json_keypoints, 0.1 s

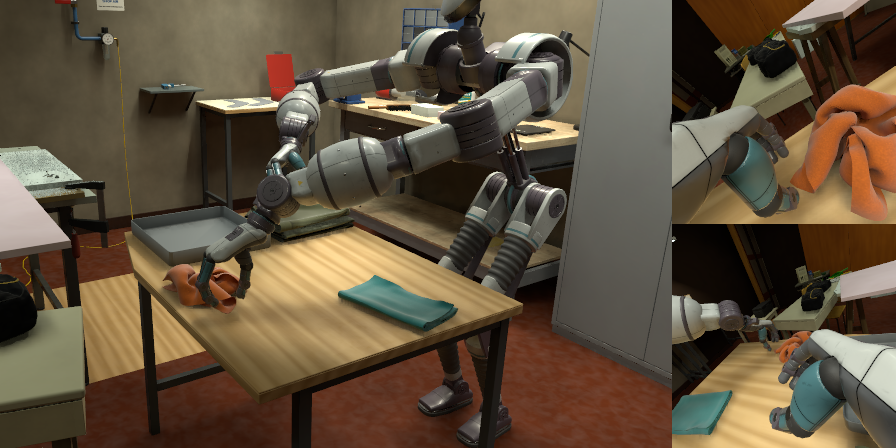R 642 -106 905, -7 76 -64, 100 10 1, 40, tips 21 28 153, 30 88 154, 6 88 154. L 976 147 766, 3 0 -100, -100 3 -3, 48, tips 21 -23 153, 29 -92 154, 5 -92 154. Base. Camera 1519 1389 1372, -53 -79 -31, -83 55 3
{"right": {"points": [650.2, -198.0, 981.8, 611.9, -109.4, 904.5, 671.2, -103.6, 904.8], "thumb": [21.3, 28.0, 153.3], "index": [29.7, 87.7, 154.5], "middle": [5.7, 88.3, 154.3]}, "left": {"points": [972.4, 147.3, 886.2, 942.3, 147.9, 765.1, 1010.7, 146.1, 767.4], "thumb": [21.2, -23.2, 153.0], "index": [29.4, -91.7, 154.2], "middle": [5.4, -92.4, 154.3]}, "base": [0.0, 0.0, 0.000]}

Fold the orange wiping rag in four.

{"right": {"points": [650.2, -198.1, 981.7, 611.8, -109.5, 904.4, 671.5, -103.6, 904.7], "thumb": [21.3, 27.7, 153.3], "index": [29.6, 87.9, 154.5], "middle": [5.7, 88.6, 154.3]}, "left": {"points": [969.2, 144.9, 884.2, 939.9, 145.3, 762.9, 1008.2, 142.3, 765.7], "thumb": [21.3, -22.5, 152.8], "index": [29.4, -91.8, 154.1]}}
